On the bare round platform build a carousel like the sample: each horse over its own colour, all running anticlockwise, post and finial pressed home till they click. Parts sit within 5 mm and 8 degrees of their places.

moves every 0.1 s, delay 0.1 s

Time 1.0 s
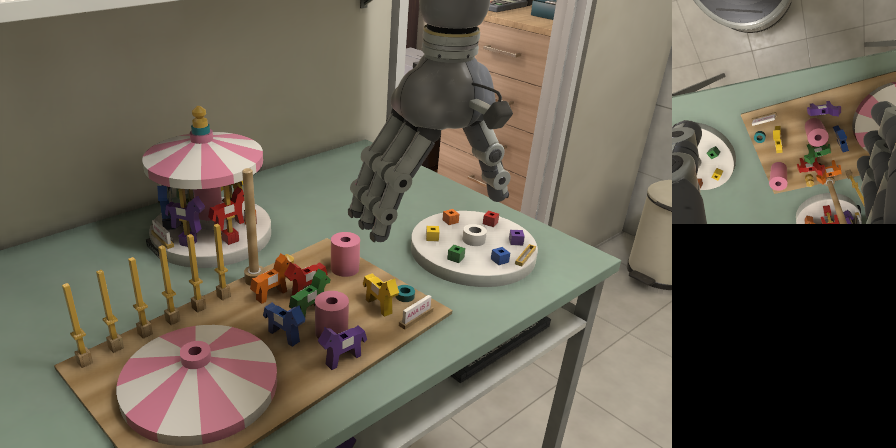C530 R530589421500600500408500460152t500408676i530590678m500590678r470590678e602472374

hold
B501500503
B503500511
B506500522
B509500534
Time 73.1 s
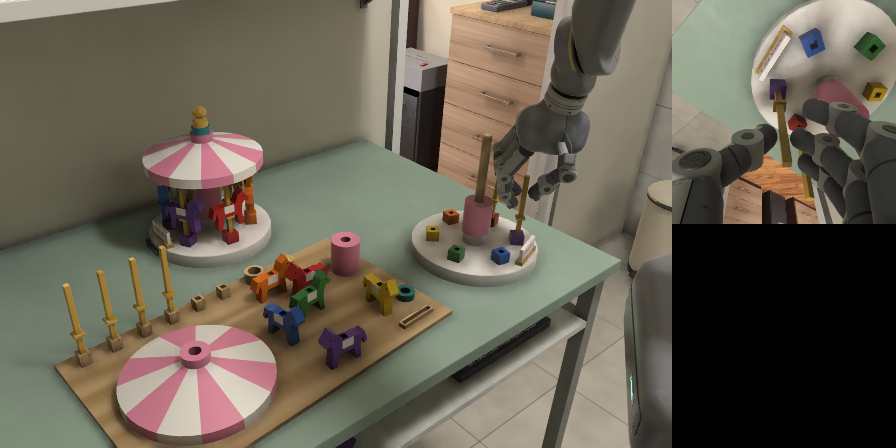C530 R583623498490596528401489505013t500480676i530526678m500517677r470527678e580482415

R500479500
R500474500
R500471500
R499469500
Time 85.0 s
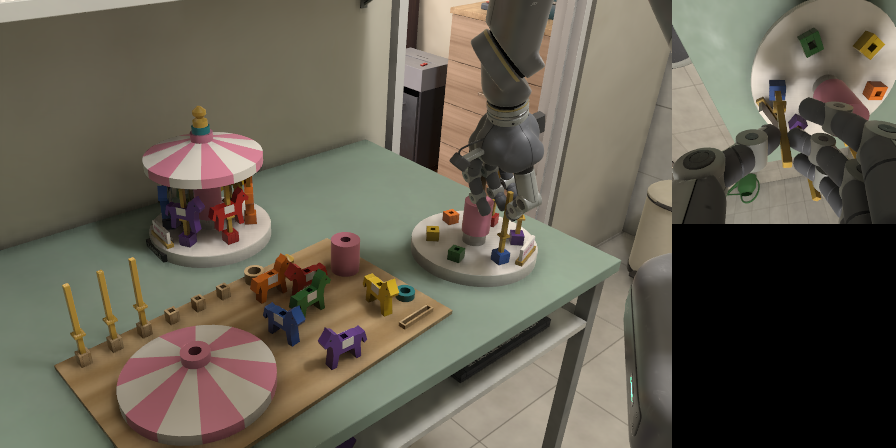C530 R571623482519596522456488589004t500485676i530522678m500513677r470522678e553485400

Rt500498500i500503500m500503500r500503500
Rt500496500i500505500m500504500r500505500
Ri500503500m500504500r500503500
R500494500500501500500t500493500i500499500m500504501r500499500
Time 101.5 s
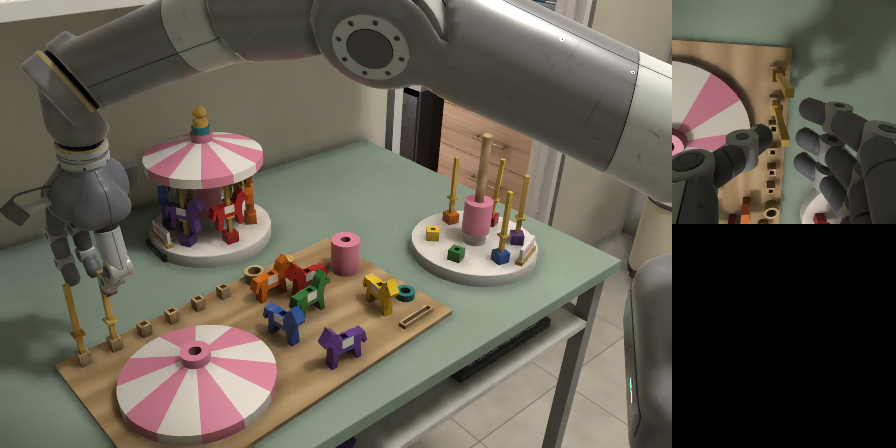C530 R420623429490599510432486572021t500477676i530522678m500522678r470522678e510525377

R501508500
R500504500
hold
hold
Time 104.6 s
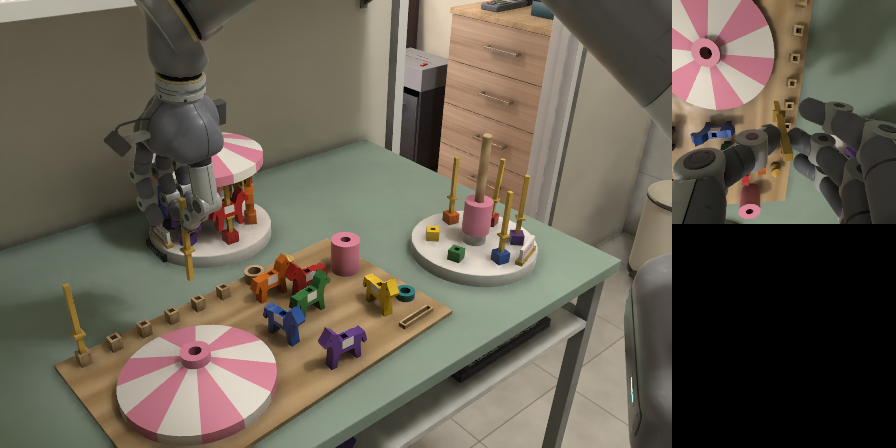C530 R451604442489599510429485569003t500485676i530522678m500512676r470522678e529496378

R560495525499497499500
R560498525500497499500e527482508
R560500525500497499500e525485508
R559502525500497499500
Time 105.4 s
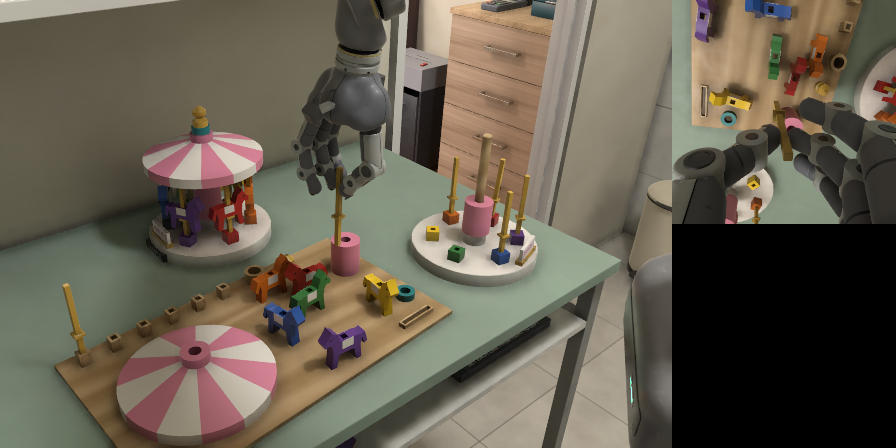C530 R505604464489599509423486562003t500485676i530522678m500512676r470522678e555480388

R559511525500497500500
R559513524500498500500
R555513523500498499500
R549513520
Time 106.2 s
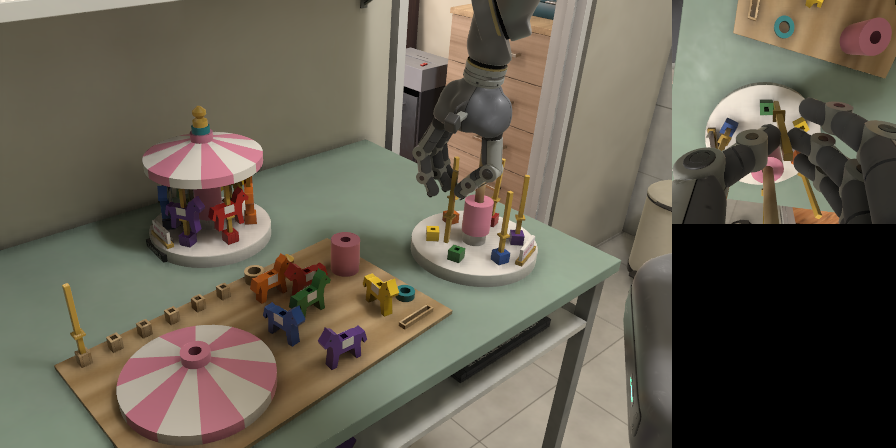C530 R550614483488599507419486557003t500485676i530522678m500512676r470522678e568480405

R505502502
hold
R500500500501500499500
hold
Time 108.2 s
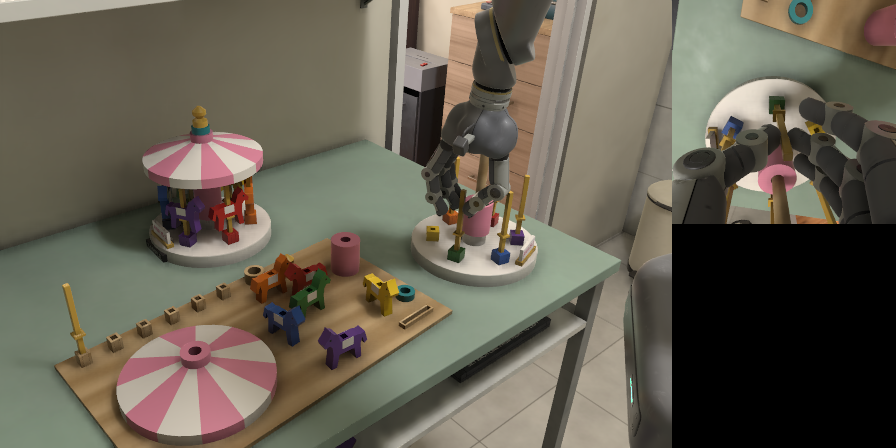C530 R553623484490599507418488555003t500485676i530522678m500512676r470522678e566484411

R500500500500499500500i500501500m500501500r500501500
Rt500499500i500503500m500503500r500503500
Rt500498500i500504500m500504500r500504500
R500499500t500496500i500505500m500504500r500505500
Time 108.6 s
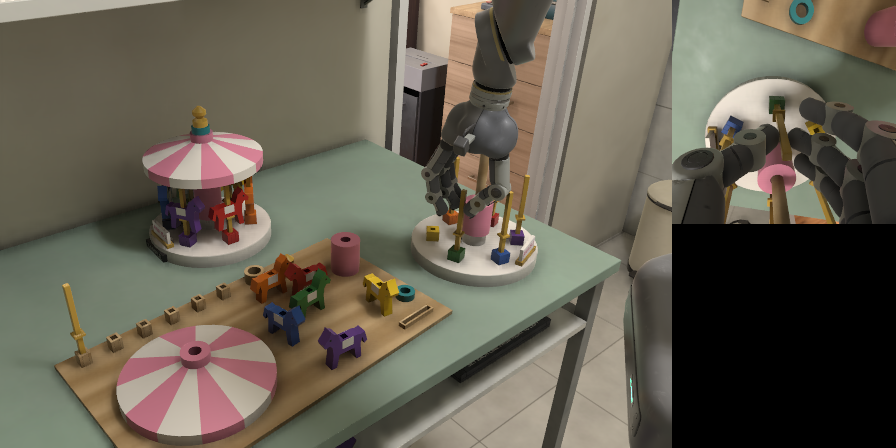C530 R553623484490599507417488555007t500483676i530523678m500514677r470523678e566484411

R500493500500501500500t500485500i500511500m500513501r500511500
R500486500t500484500m500515502
R500479500i500505500r500505500
R500474500i500499500m500507501r500499500
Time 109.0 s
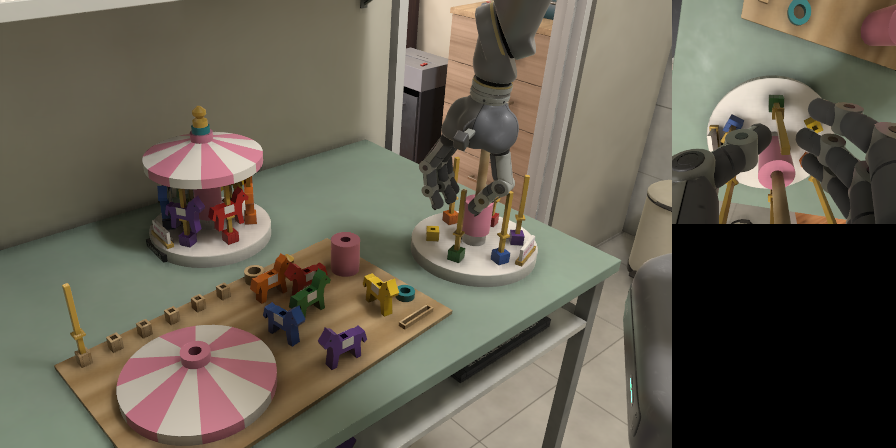C530 R553620484490599507418488556028t500473676i530533678m500525677r470532678e566483409

R499473499r500498500
R495475498
R484476493500501500500
R470477487
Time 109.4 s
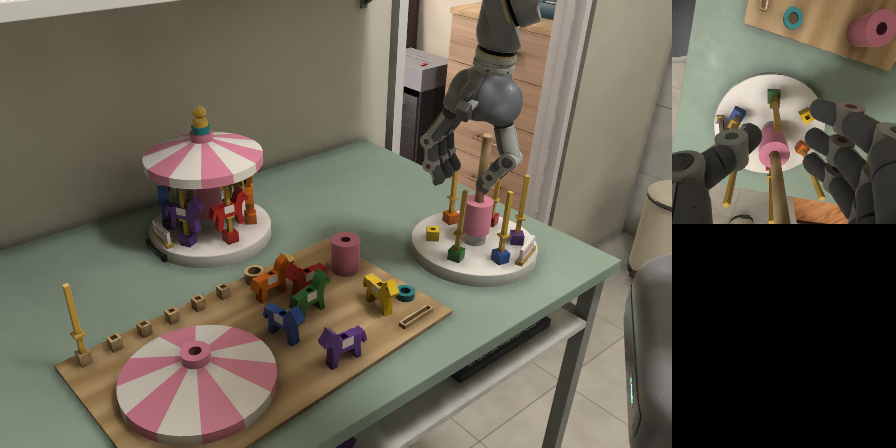C530 R552609484490599507418488555041t500466676i530532678m500531678r470532678e569479402

R458478480500501500500
R449481476500502501500e491495477
R445485474500502501500
R443489474501502501500
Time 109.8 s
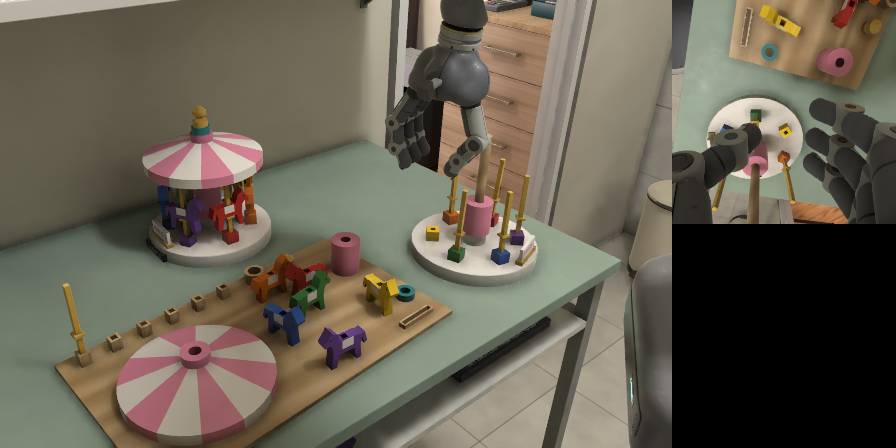C530 R535599476489599508419487557041t500466676i530532678m500531678r470532678e568475393

R443493474501503501500
R443495473501503501500
R443498474501503501500
R443500474501503501500
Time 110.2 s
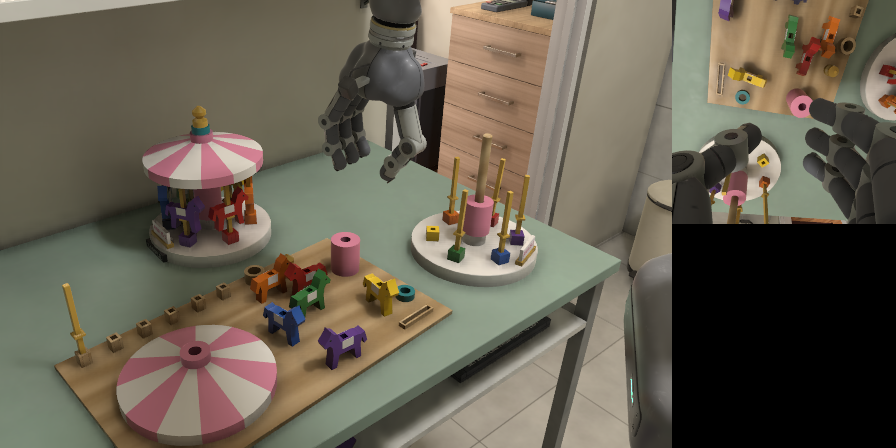C530 R509595464489599510422485561041t500466676i530532678m500531678r470532678e562476386

R443502474501503502500
R442504473501503502500
R443506473501503502500
R444507474501503502500
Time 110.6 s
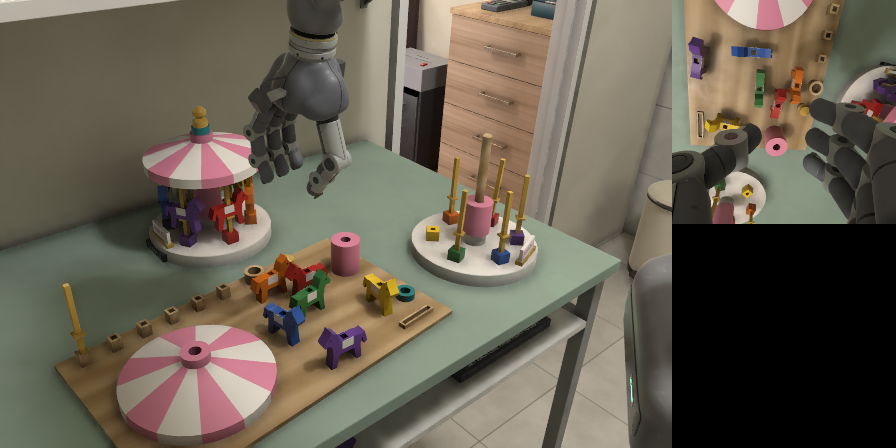C530 R483596452488599512425483564042t500466676i530532678m500531678r470532678e551480381

R444509474501503502500
R444510474501503502500
R444512474501502502500
R444513474501502502500
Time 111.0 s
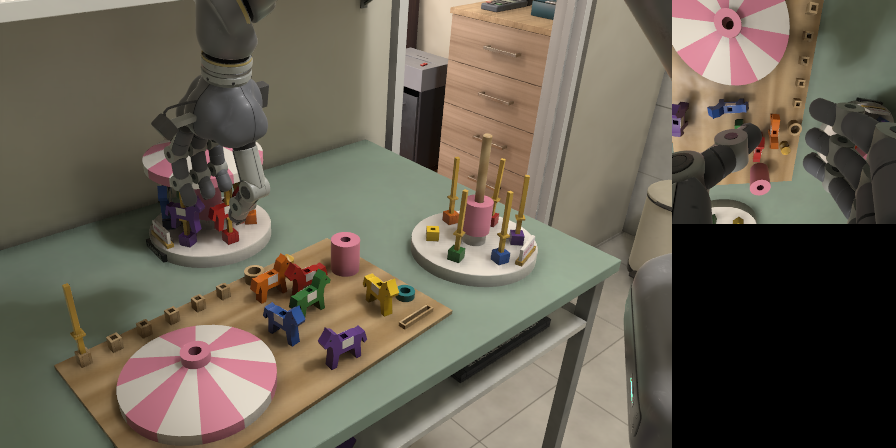C530 R458600440487598514429481568042t500466676i530532678m500531678r470532678e537488376

R445514474501502502500
R446515474501502502500
R449515477501502502500
R454514480
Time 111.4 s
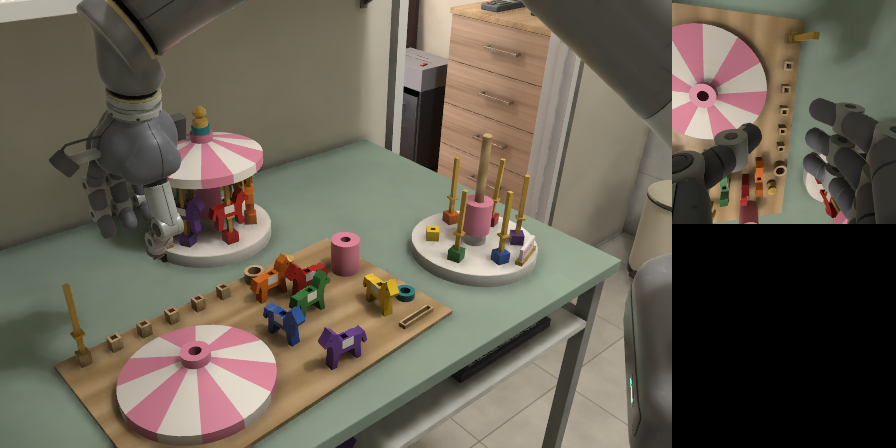C530 R433606428486598515432479570042t500466676i530532678m500531678r470532678e523502372

R463512485500501501500
R472510488
R482507493
R490504496500500502500
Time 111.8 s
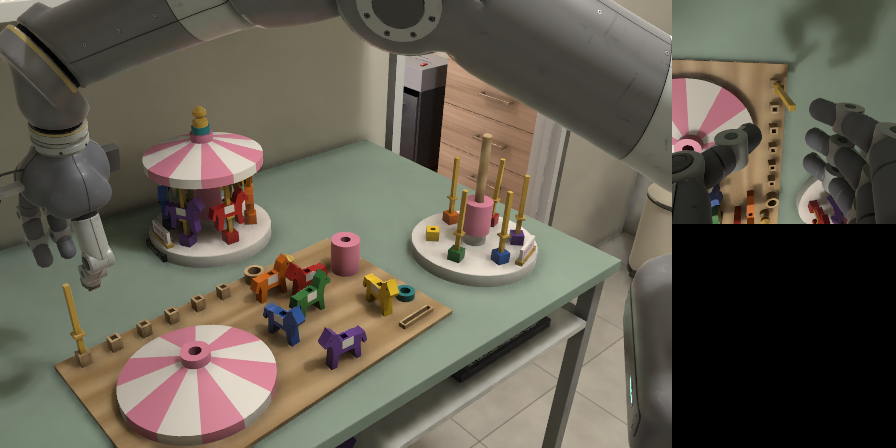C530 R416612420486598516433479571042t500466676i530532678m500531678r470532678e513517371

R496502499
R499500500
hold
hold
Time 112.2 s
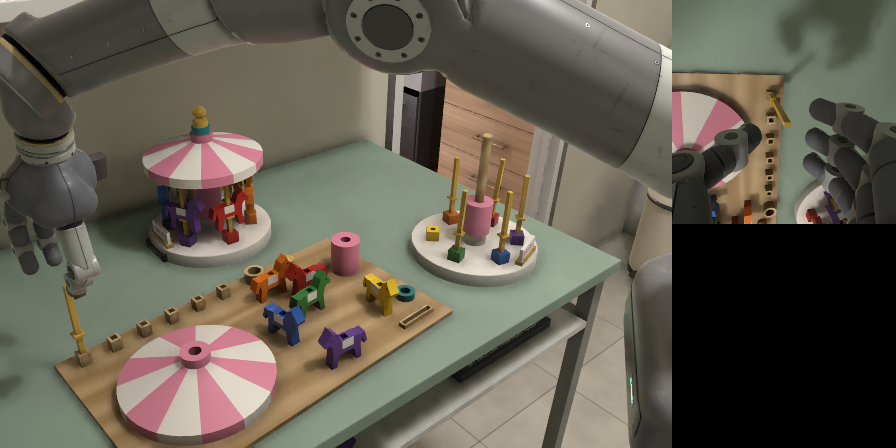C530 R413613419485598516434478571042t500466676i530532678m500531678r470532678e512519371

hold
hold
R500505500
R500511500
R500519500
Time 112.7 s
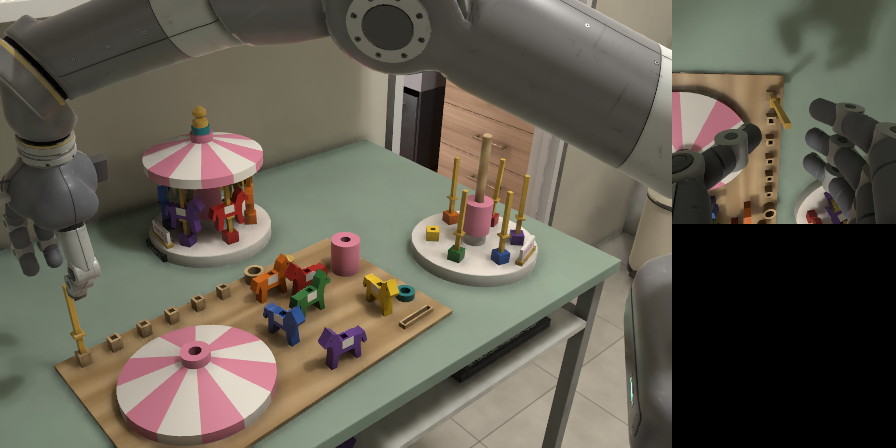C530 R413614419484597516433478571042t500466676i530532678m500531678r470532678e512519371

R500524500e494511497
R500525501
R500520500
R501514500
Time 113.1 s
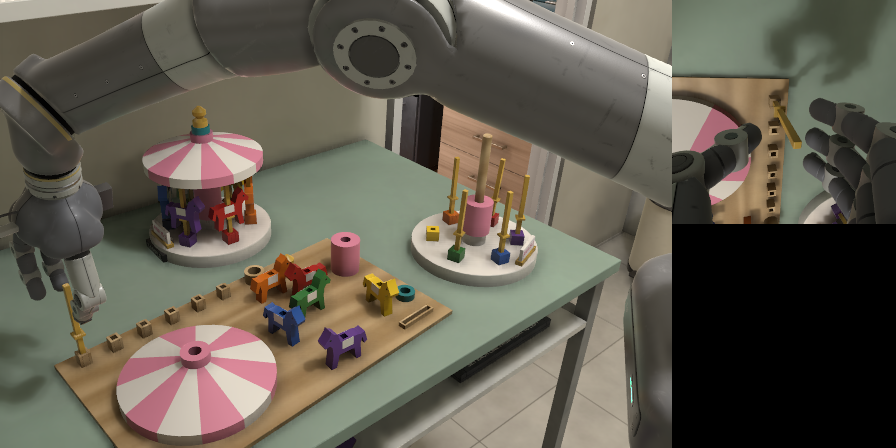C530 R413624419485598516433478571042t500466676i530532678m500531678r470532678e509524370

R501509500
hold
R500501500
hold
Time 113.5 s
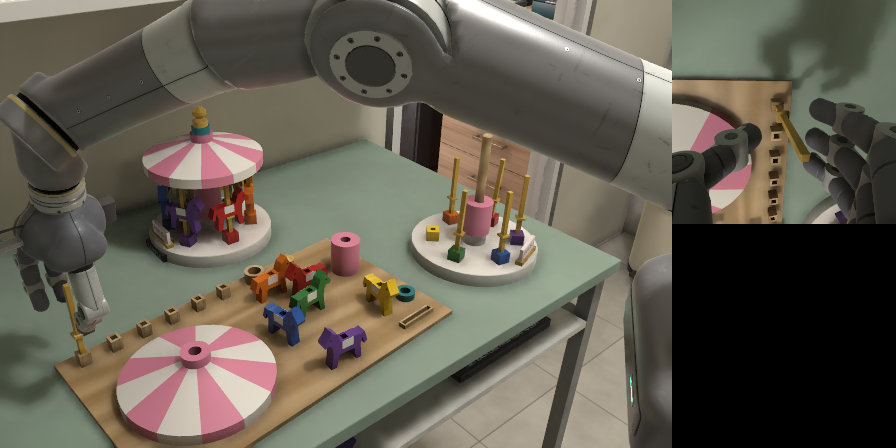C530 R413628419484597516433478571042t500466676i530532678m500531678r470532678e509526371

hold
Rt500507501m500496501
Rt500509500
Rt500510499
Rt500511499m500496501
Rt500511498m500495500
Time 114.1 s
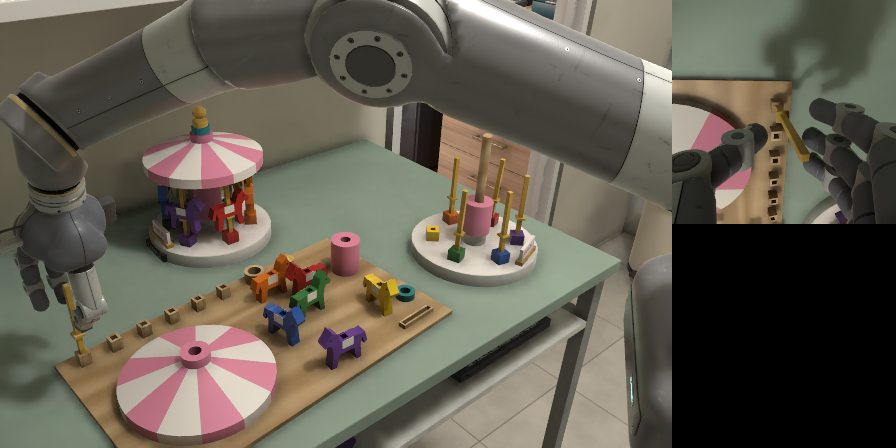C530 R413628419484597516433478571031t500473676i530532678m500528679r470532678e509526371

Rt500510498m500495500
Rt500510498m500494499
Rt500510498m500494499
Rt500510498m500494499
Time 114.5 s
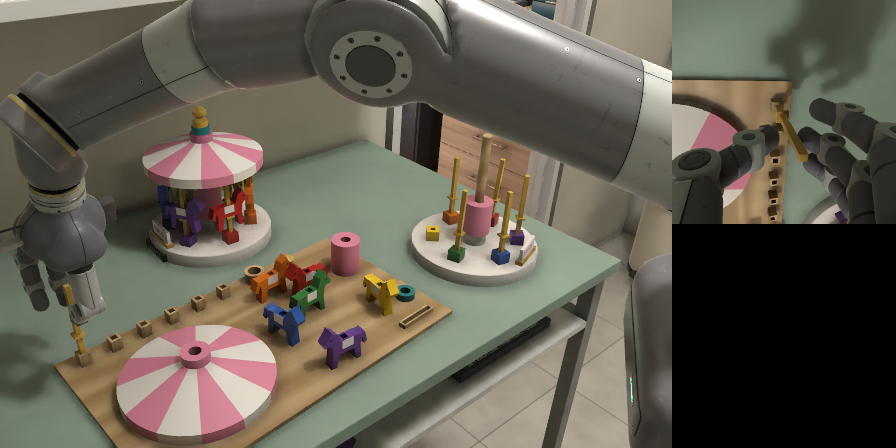C530 R413628419484597516433478571014t500485674i530532678m500523679r470532678e509526371

Rt500508498m500494499
Rt500507498m500494499
Rt500508497
Rt500510497m500493498
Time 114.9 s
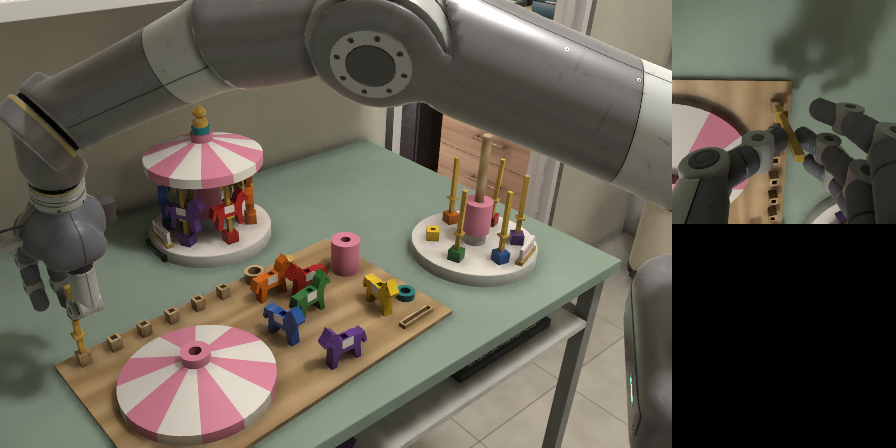C530 R413628419484597516433478571003t500492673i530532678m500519679r470532678e509526371

Rt500510496m500492497
hold
R500499500m500491497
R500498500t500506496m500491497
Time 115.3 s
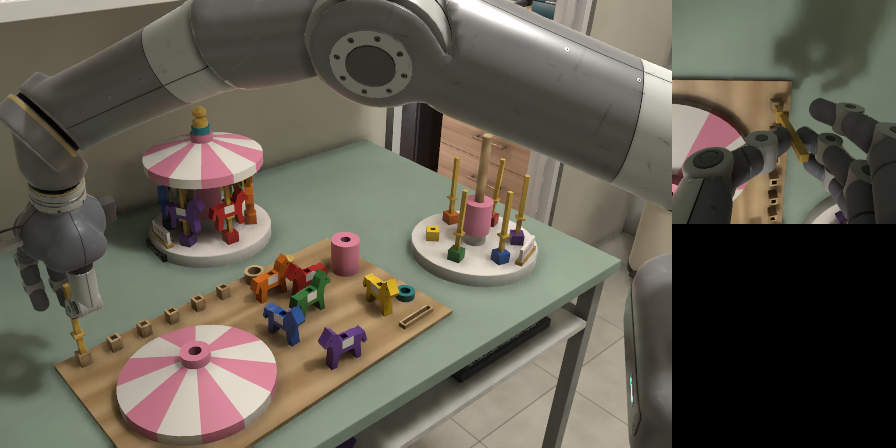C530 R413628419484597516433478571002t500495673i530532678m500521680r470532678e509526371

R500493500
R501488500
R501482500
R503478501
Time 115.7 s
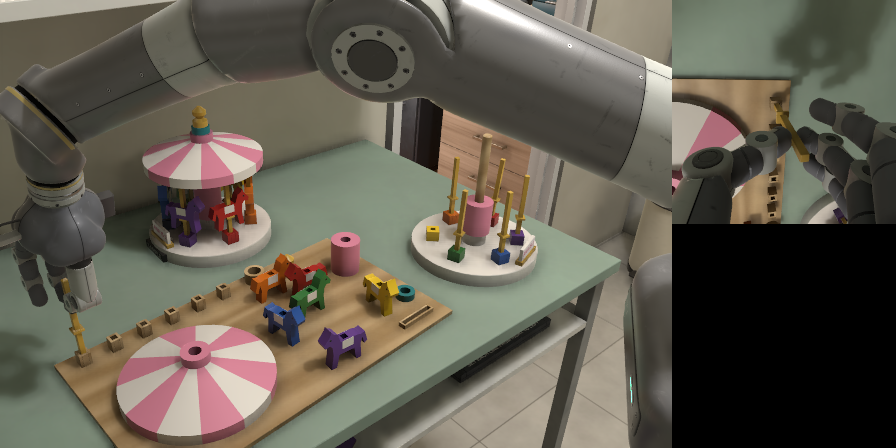C530 R413625419484597516434478571002t500496672i530532678m500521680r470532678e509524370

R512476506500501499500
R524475512500503499500
R538475519500505500500
R548476525499506500500
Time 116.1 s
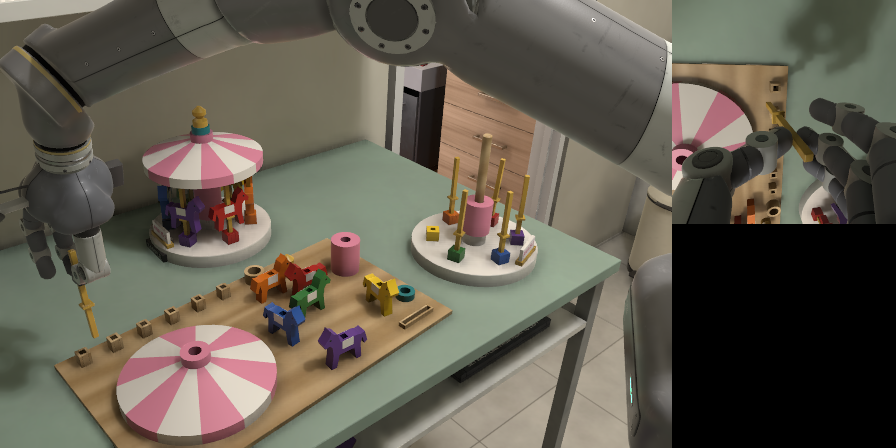C530 R419615422485598517435478573002t500496672i530532678m500522680r470532678e514515370

R553480528499508499500
R554485530499509499500
R554489529499510499500
R556491531500511498500
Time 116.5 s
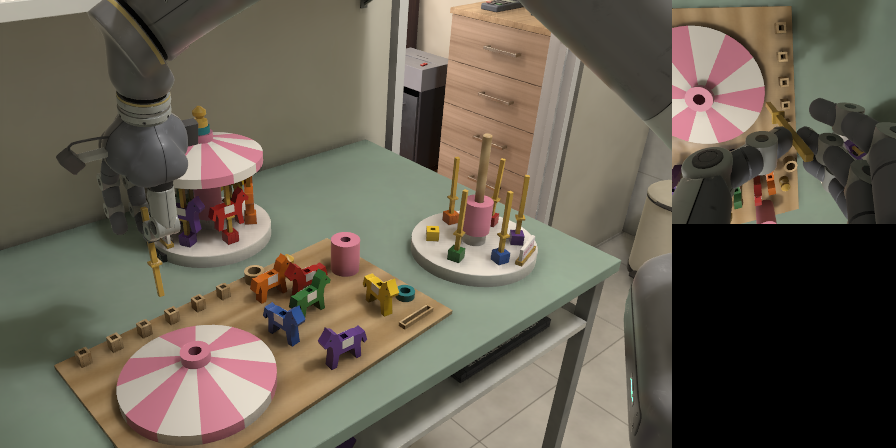C530 R441606434486598517444478580002t500496672i530532678m500522680r470532678e526499371

R556494532500512498500
R555496532500512499500
R554498532500512499500
R555500533500512499500
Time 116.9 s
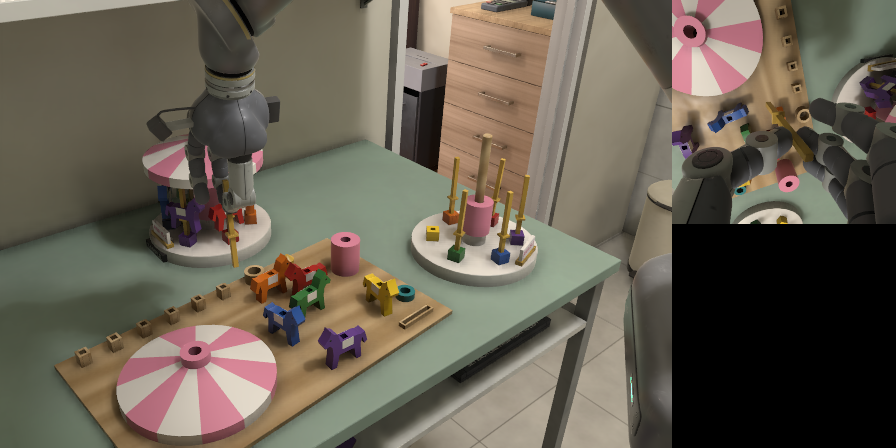C530 R466603448490598519458479588002t500496672i530532678m500522680r470532678e536489374

R554502533500513499500e511493508
R553504533500513499500e508496510
R553506533500512499500e508497513
R554507534500512499500
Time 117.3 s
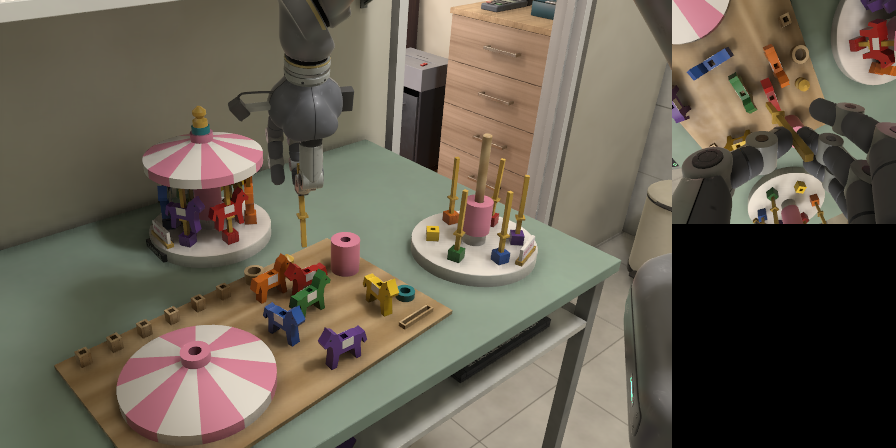C530 R490604462495598520476479595002t500496672i530532678m500522680r470532678e542485379

R553508534501511500500
R552510534501510500500
R552511534501510500500
R551512535501509499500
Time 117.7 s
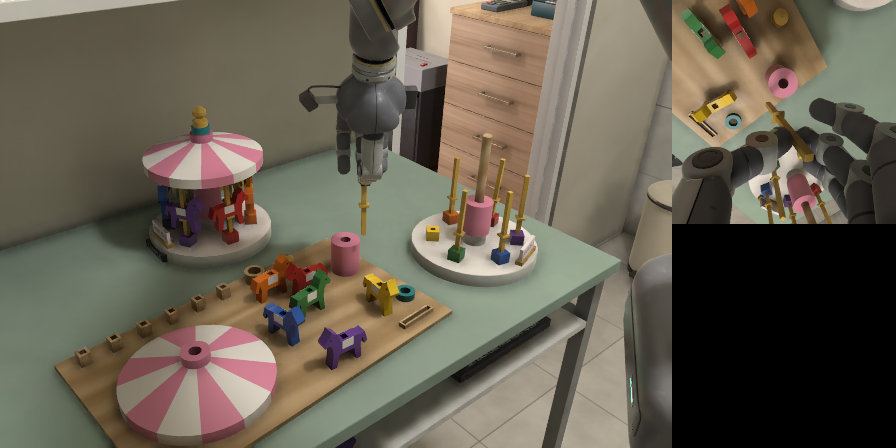C530 R514608478498598521493479597002t500496672i530532678m500522680r470532678e546485387

R547513532501507499500
R542512529501506500500
R534510524501505500500
R526508519501503500500
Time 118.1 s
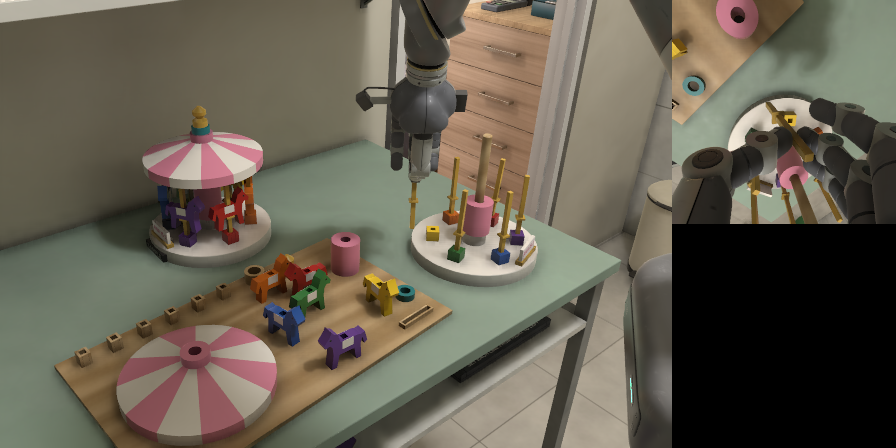C530 R535613492501598522504478597002t500496672i530532678m500522680r470532678e548487399

R517506512
R510504507500501500500
R505502503
hold
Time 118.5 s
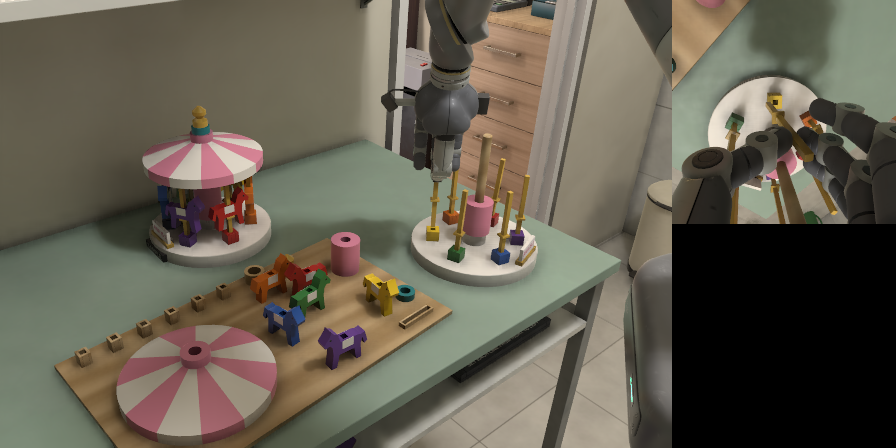C530 R544616499502598522508478597002t500496672i530532678m500522680r470532678e550489405

hold
hold
R499500500505502499500
R499500499509504499500
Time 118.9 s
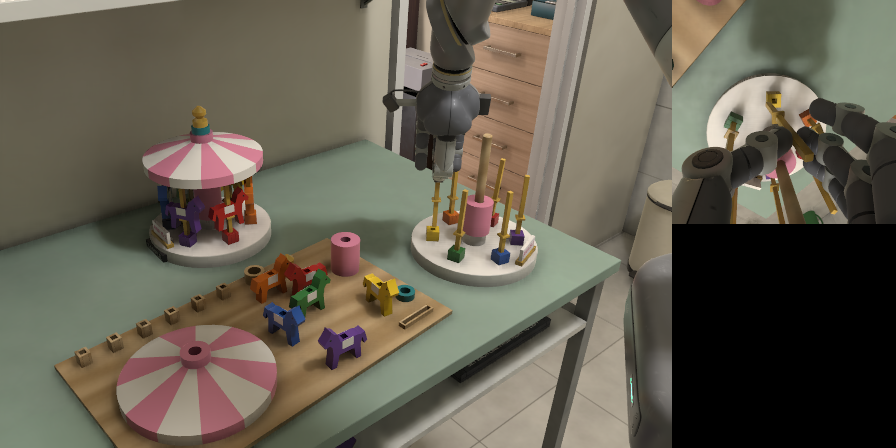C530 R544616499502597523508477597002t500496672i530532678m500522680r470532678e550489405

R499502497508504500500
R500503499505503500500
R500505501
R499506500501500499500
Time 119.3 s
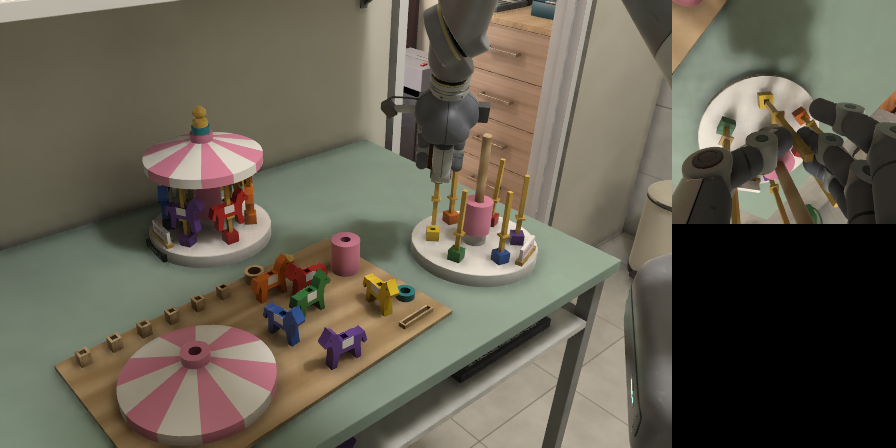C530 R544617499504594533513467594002t500496672i530532678m500522680r470532678e547489400

R500506499
R500506499
R501509500
R500511501
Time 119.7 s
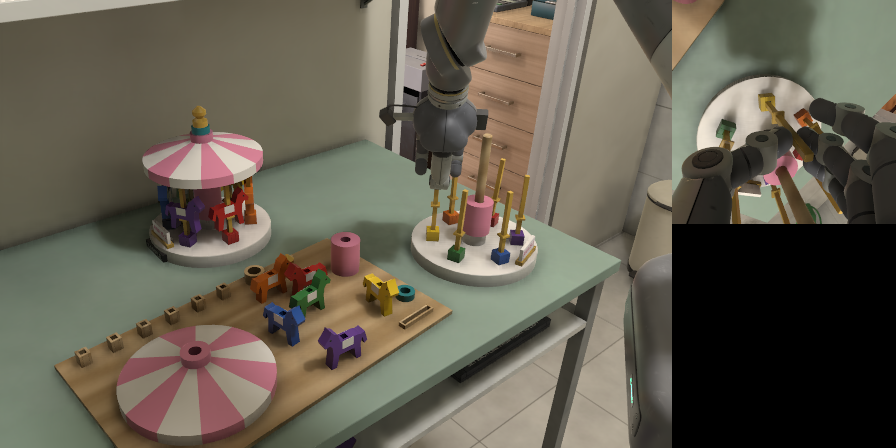C530 R544620499505594533513466593002t500496672i530532678m500522680r470532678e546490401

R500510500
R500507500
R500504500
R500501500
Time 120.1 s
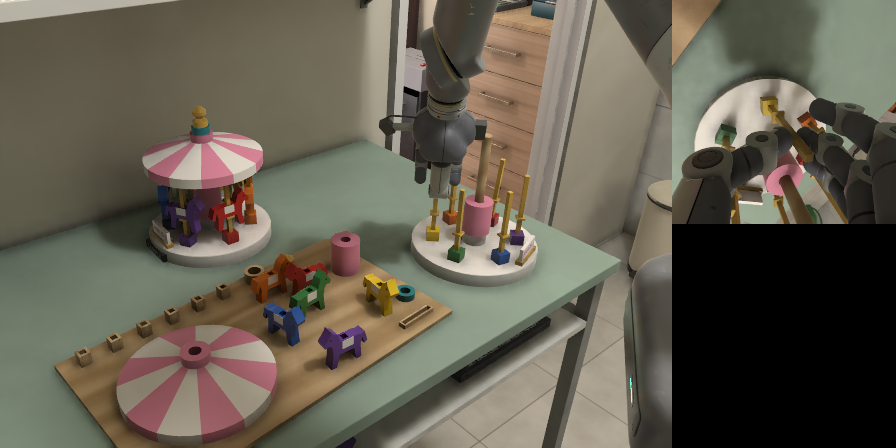C530 R544624499505594533513467593002t500496672i530532678m500522680r470532678e545492403

hold
hold
Rt500499500m500495499
Rt500501500m500499500
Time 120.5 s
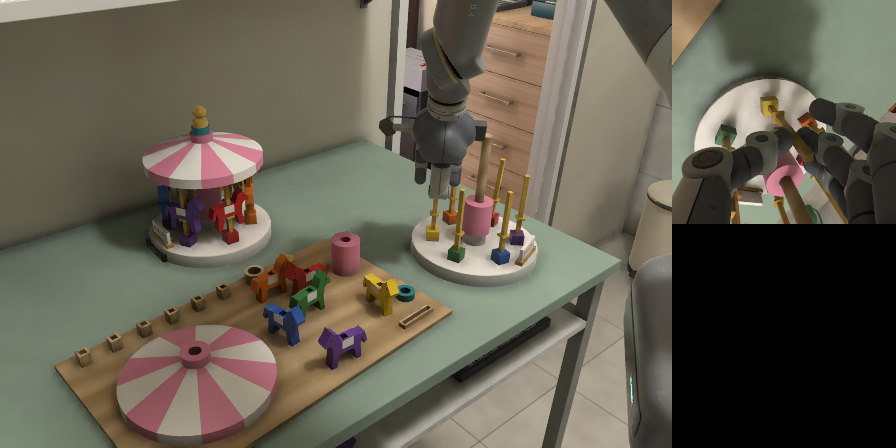C530 R544624499505594533513467593002t500496672i530532678m500522680r470532678e545492404

R500500500500499500500t500499500i500502500m500502500r500502500
Rt500498500i500503500m500503500r500503500
Rt500496500i500505500m500504499r500505500
R500499500t500485502i500508500m500507499r500508500
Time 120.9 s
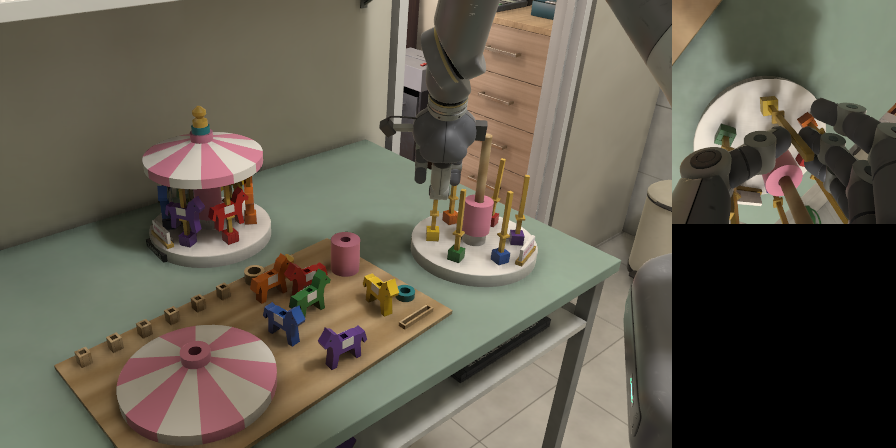C530 R544624499504594533512467593007t500494672i530534678m500524680r470534678e545492404

R500494500500501500500t500478503m500507499
R500487500t500479503i500502500m500504499r500502500
R500480500i500497500r500498500
R500475499t500492501i500495500r500495500
